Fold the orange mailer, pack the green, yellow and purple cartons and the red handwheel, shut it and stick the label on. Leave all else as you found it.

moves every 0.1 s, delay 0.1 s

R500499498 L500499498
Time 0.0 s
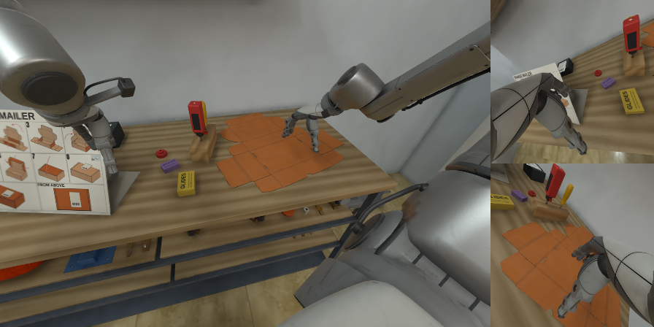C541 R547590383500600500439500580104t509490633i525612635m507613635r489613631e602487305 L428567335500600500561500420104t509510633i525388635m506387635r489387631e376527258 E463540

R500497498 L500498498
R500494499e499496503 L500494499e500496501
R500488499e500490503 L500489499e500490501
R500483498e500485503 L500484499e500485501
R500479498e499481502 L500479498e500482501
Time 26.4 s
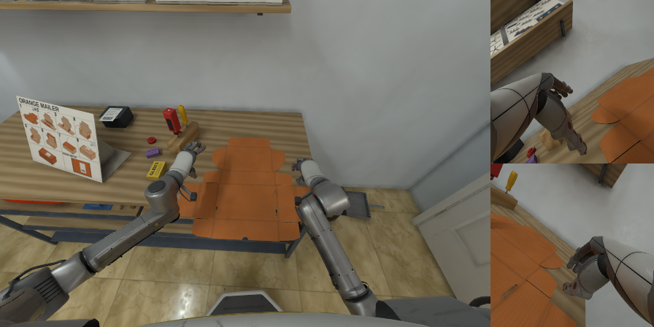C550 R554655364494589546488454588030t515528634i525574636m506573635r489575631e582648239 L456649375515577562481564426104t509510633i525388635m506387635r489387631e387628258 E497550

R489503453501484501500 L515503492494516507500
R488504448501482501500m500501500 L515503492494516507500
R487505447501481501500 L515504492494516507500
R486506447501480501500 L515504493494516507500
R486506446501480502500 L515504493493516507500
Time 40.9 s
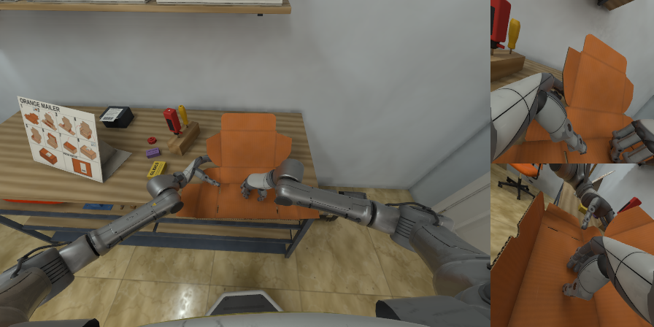C550 R510673350497600502408497539034t514525634i525575636m507576636r489576631e609617294 L474659372588546512504518402104t509510633i525387635m507387635r489387631e387624269 E497550

L505505487516503508500
L507505488516504508500i500504501
L508505490516505508500i500505501
L511504495516506507500i501506501
L515503501516507507500i501508502
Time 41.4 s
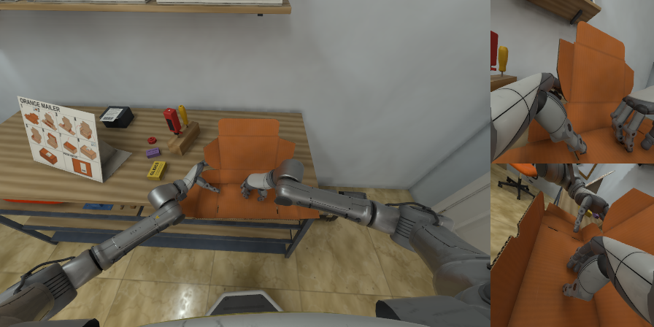C550 R510674350497600502408497539035t514525634i525575636m507576636r489576631e609617294 L475661368582553522494545411104t509510633i524390635m507387635r489387631e389629262 E497550

Rt500502501 L513505503512505505500i501509502
L508510500i501508502
R502514497 L506514498i501508502
L504515498
L503513499
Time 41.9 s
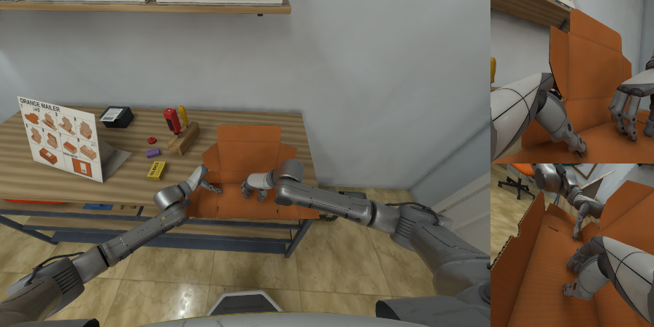C550 R511674350497600502408496539034t514526634i525575636m507576636r489576631e609617295 L478665369581553524487556418098t509507633i525400637m507387635r489387631e392629266 E497550

Lt500503500
Lt499505499i500501500
L504511500502500501500t499507498i500500501
Li500499500
R502502495t500501500 L504510500t499509497i500498500
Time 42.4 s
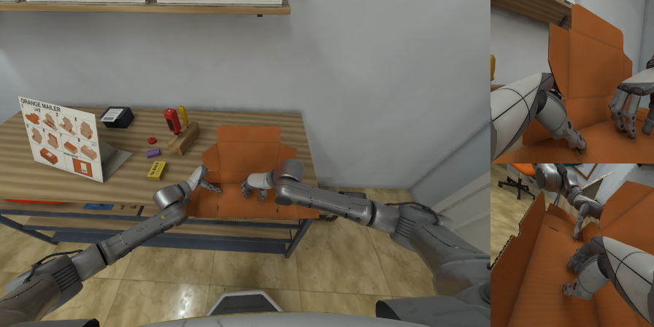C550 R511674351497600503408496539034t515526634i525575636m507576636r489576631e609617295 L478665369580555523486554417096t509505634i524399638m507387635r489387631e391628267 E497550

R505486493t500502500i500497500m500499500r500499500 Lt499510497i500497499
R508467492501500503500t501503500i500494500m500495500r500496500 Lt499510496i501496499
R513456492502501504500t501505500i500493500r500495500 Li501496499
R519464494504501508500t501505500i499493500m500494500r500495500 Lt499507498
R524478497506502513500t501504500i499493500m500494500r500495500 Lt499505499
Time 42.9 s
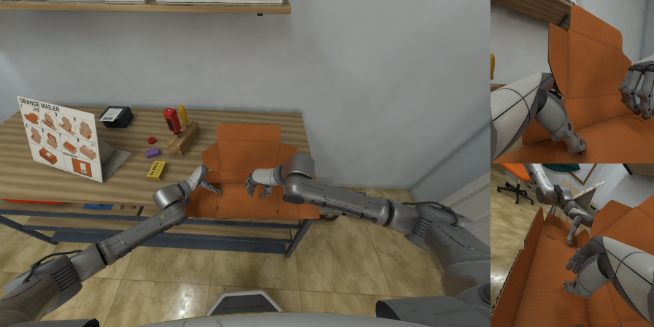C550 R515660347493600504409491540023t515531634i525569636m507571636r489572631e616613293 L478665368581555522486554417100t509507632i525394636m507387635r489387631e391628266 E497550

R528488499508503516500t501504500i500493500m500494500r500495500 Lt499504499
R530492500509503518500t501504500i500493499m500494500r500495500 Lt500503499
R530493501509502518500t501504500i500493499m500494500r500495500 Lt500502500
R530494501509502518500t501504500i500494500m500494500r500495500 Lt500500501
R530495501508503517500t501504500i500496500m500494500r500495500 Lt500499501
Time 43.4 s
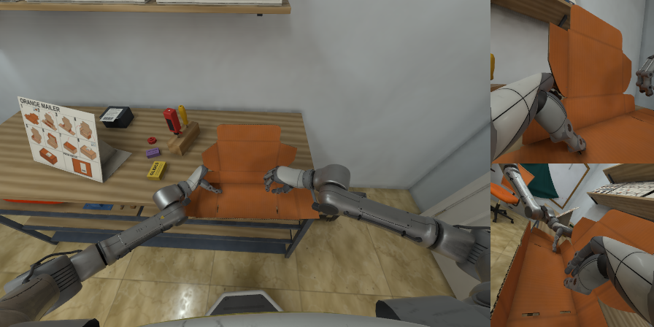C550 R528653347464591520418459540007t516537634i525558635m507562636r489564631e632609275 L478665368580555522486554417100t509506633i525393636m507387635r489387631e390628266 E497550

R530495502508503517500t501504500m500494500r500495500
R530496502509503518500t501505500r500495500
R530497504509504518500t501505500r500495500 Lt500502499i500500499
R533502506508504515500t501504500 Li499500500
R535506508506502512500t501506498i499496499m500498499 Li499501500
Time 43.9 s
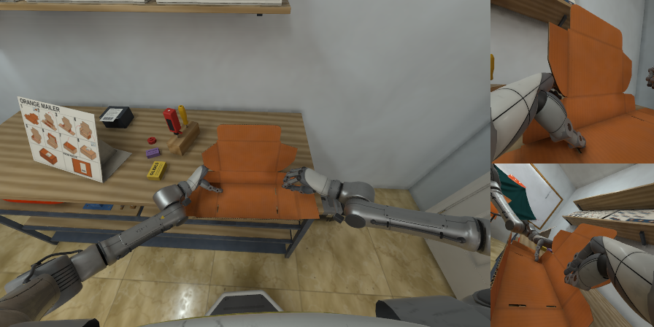C550 R543650349440572536438430536000t517543635i525556636m507555636r489556632e644591272 L478666368580555522486554417096t510502634i525393636m507387635r489387631e391628266 E497550

R538515511504501508500t502516494i498490496m500495497
R540525516t501514495i498491497 Li500503501
R536530524t500506498i499495498m500498499
R530529532t500502499i499497499m499500500
R512524539i499497499 Li501502500
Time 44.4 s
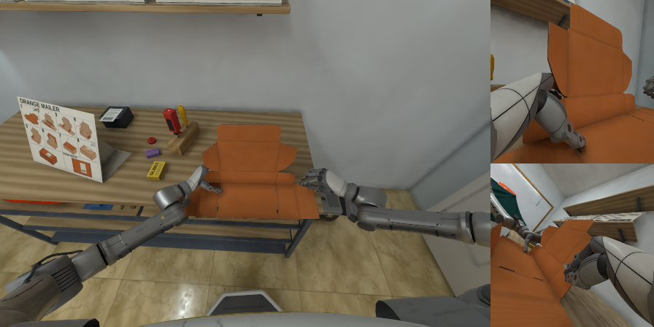C550 R563662360434564540446423533000t518545634i525555636m507554635r489555632e641590280 L478666368580555523486554417096t510502633i524394637m507387635r489387631e391628266 E497550

R493518543500500499500t500502499i499498499
R476512534m500499500
R465507518i500498499
R472503506
R487501501
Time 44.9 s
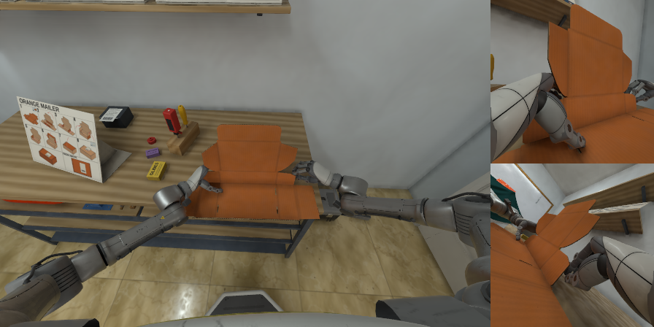C550 R553668374434564539445423533000t518544634i525555636m506554635r489555632e630599291 L478666368580555523486554417094t510502633i524396636m507387635r489387631e391628265 E497550

Li500501500
Rt500504499i499497499
Li500502501
hold
Rt500503499 Li500502501
Rt500503499m500500499 Li500503501
